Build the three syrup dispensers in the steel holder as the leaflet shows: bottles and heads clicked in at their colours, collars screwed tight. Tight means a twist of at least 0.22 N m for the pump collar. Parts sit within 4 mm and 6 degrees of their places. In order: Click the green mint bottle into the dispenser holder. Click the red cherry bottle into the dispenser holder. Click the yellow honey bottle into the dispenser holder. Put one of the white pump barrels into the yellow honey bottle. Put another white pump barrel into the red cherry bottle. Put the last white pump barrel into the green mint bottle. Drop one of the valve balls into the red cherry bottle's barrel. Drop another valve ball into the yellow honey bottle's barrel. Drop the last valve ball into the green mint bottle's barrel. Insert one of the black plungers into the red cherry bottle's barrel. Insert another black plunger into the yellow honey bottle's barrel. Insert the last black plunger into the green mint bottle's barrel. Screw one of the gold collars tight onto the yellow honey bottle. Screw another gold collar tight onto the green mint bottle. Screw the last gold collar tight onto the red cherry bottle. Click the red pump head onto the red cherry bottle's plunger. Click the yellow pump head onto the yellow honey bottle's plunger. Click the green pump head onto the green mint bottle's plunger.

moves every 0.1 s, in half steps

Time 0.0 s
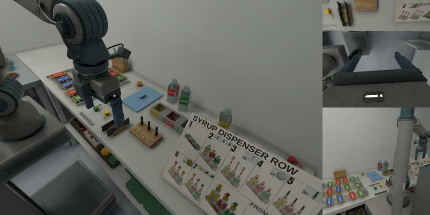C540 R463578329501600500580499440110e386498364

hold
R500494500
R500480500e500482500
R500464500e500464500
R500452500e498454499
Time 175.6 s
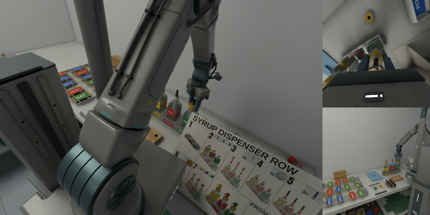C540 R544621394501600501525501403039e511503337

R498504499499616502500
R498504499499614502500
R498504499500614500500
R498504499500616500500
R498504499499616502500
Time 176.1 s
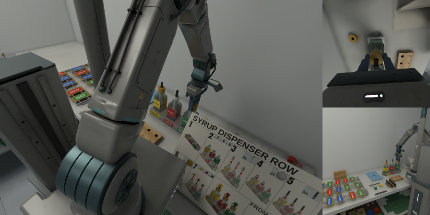C540 R544621394501600500427501432039e503503343

R498502499499616502500
R497504500500614500500
R497504500500614500500
R498504499500616500500
R500502500499616502500
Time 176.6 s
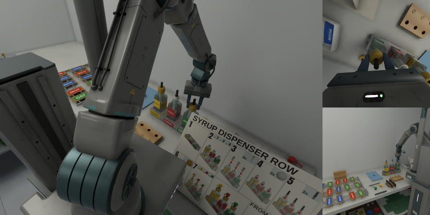C540 R544621393500600500405500531039e494505349

R500502500499606502500
R500504500500568500500
hold
R498502499500508500500
hold
hold
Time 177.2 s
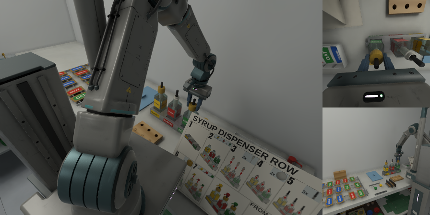C540 R544621394500600500424500565038e490507352

R500502497500504500516
hold
R500502500
hold
hold
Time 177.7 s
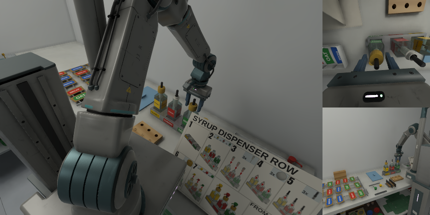C540 R544621394500600500425500566054e490507352

hold
R501484498500492500500
R501466498500482500500
R500456500500464500500
R502454501500448500506
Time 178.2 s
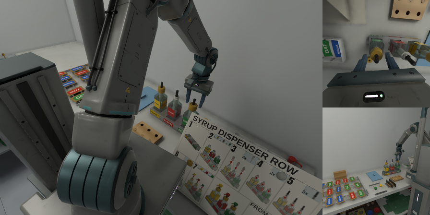C540 R544614394500600500413500550058e490504349

R507448505500434500500e505478472
R509444504500426500500e508480471
R516446509500424500500e515484476
R525454513502424501500e523492482
R533472519500424500500
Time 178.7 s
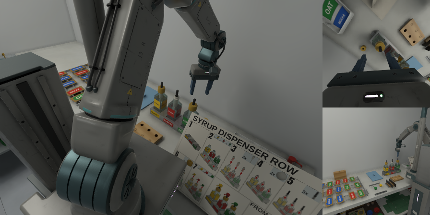C540 R549601396500600501401500484060e493499342

R538490522500424500500
R540508524500424500500
R539520521500424500500
R538528520500422500500
R535532520502422501500
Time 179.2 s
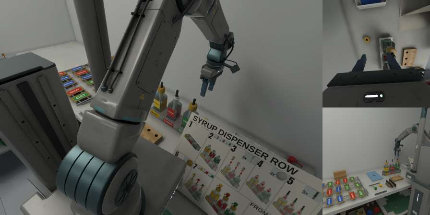C540 R559605402500600500437500423060e505505344

R533538519502424501500
R530542517500424500500
R526546516501424498500
R524550515503424500500
R521552512502424501500
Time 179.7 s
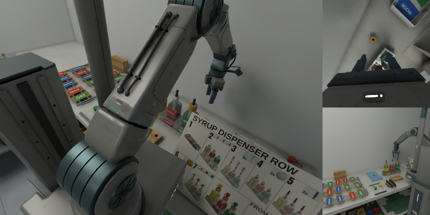C540 R566617407500600501502501400060e517514347

R517554510500422500500
R514556508500422500500
R513556507500424500500
R511558505501424498500
R507560505503424500500
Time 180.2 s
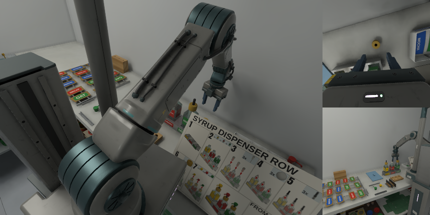C540 R570633409500600501568500427060e527525348

R503558502502424501500
R504556501500426500500
R502552501500434500500
R500542500500448500500
R500522500501470498500
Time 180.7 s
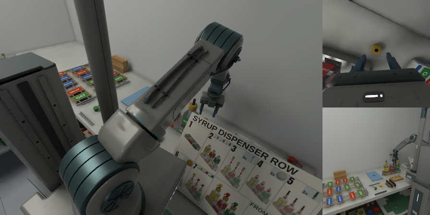C540 R571646409500600500597500476060e535535348

R500506500
hold
hold
R502522501
R503546502499500502500
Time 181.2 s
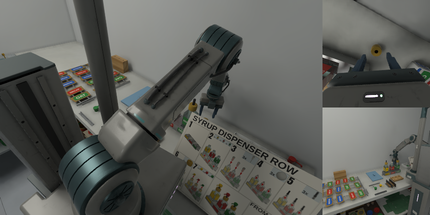C540 R571649409500600501597500478060e535536348

R502556501
R500550500
R498536499
R500526500
R500516500
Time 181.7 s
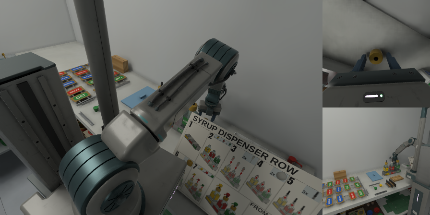C540 R571660410499600500597501478060e537545351

R500508500
hold
hold
R500500500500500500460
R500500500500500500460
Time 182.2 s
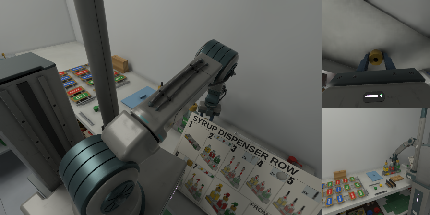C540 R571661410500600500597500478039e537546351

R500500500500500500460
R498500499500500500490
R498500499500500500490
R500500500500500500490
R500500500
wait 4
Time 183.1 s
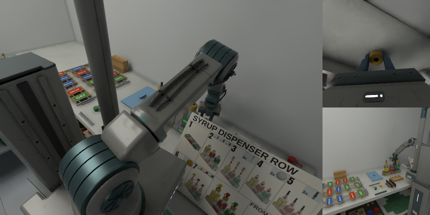C540 R571661410500600500597501478039e537546351

R500482500501490498500
R498462499501476498500
R497446500500458500500
R496442499499444502500
R492436501500432500500
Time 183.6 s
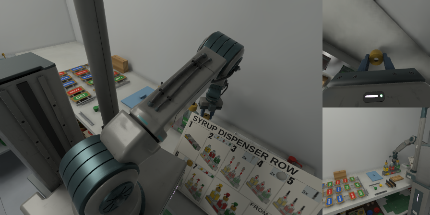C540 R571651410500600501600500506039e538539348

R486432500500426500500
R481430499500424500500
R478432499500422500500e493458475
R473436500500422500500
R467438501500424500500
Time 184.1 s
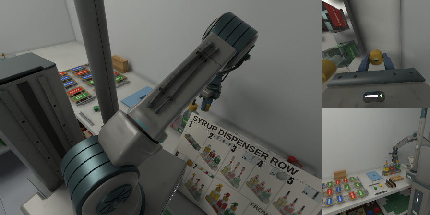C540 R565633410500600501571499570039e537528340

R467440501500424500500
R464444502499422502500
R460446501499422502500
R458448500500424500500
R458450500502424501500
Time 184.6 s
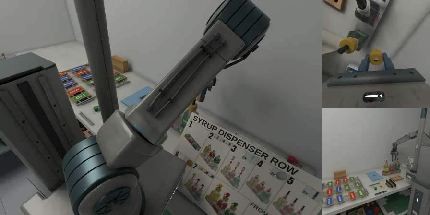C540 R555618410500600500507500600039e535520334

R454454502502424501500
R453458501500424500500
R450458501500424500500
R451460499499422502500
R452462502499422502500
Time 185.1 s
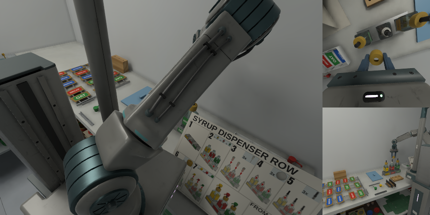C540 R542606410500600500440500580039e534515329

R450464501500424500500
R447466502500424500500
R448470500502424501500
R450480501502428501500
R463498500500440500500
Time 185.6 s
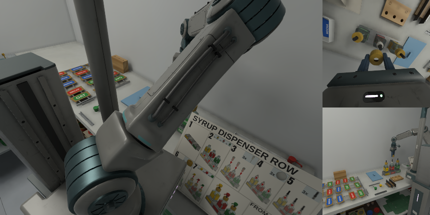C540 R529598411500600501402500522039e534513327

R476514500499456502500
R489514502499476502500
hold
hold
hold
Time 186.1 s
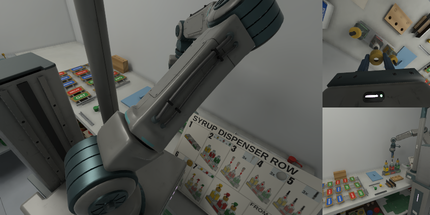C540 R525600411500600500400500501039e535515328

hold
R501518498501500498500
R500538497
R501548498
R500548500
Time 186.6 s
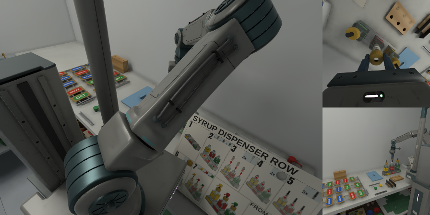C540 R526608411500600500400500501039e536517329

R500542500
R498532499
R497526500
R499526502
R500524500
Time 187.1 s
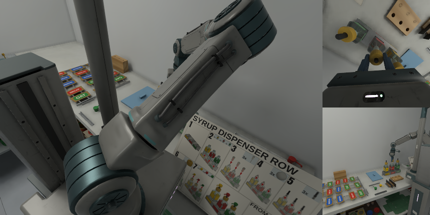C540 R526617411500600500400500501039e538521332

R500520500
R498516499
R500512500
R500508500
hold
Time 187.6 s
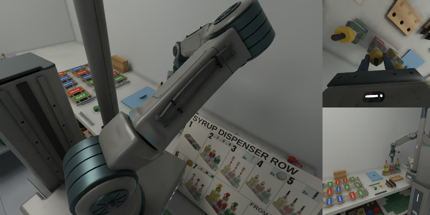C540 R526619411500600500400500501039e538522333

hold
R500510500500546500500
R500510500500592500500
R501504498501610498500
R501504498500610500500
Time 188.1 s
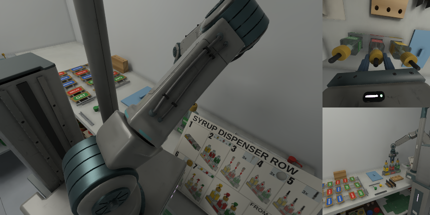C540 R525620411500600501420499560038e534519334

R501504498500610500500
R501504498500612500500
R501504498500612500500
R501504498500610500500
R501504498500610500500
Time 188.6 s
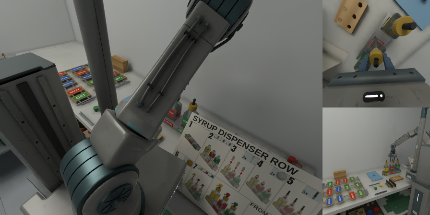C540 R526620411500600501509499600038e525513337

R500504500500612500500
R500504500500612500500
R500504500500610500500
R500504500500610500500
R500504500500612500500
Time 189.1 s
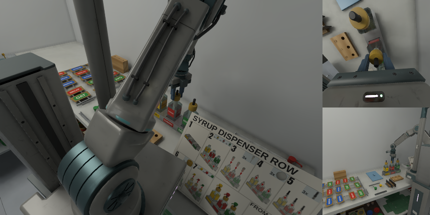C540 R526620411500600501590499544038e516508341

R500504500500612500500
R500504500500610500500
R500504500500610500500
R500504500500612500500
R500504500502612501500
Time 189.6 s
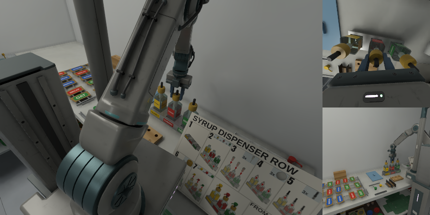C540 R525620411501600501584500446038e507506344

R500504500502610501500e462496519
R500504500500610500500
R500504500500612500500
R500504500500612500500
R500504500502610501500
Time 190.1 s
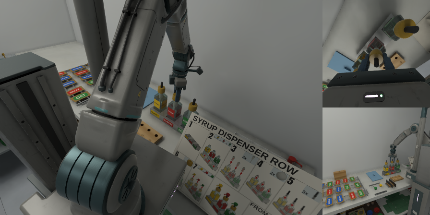C540 R525620411500600501497501400038e497506349

R500504500500610500500
R500504500500612500500
R500504500500612500500
R500504500500610500500e483506510
R500504500500610500500e498504503
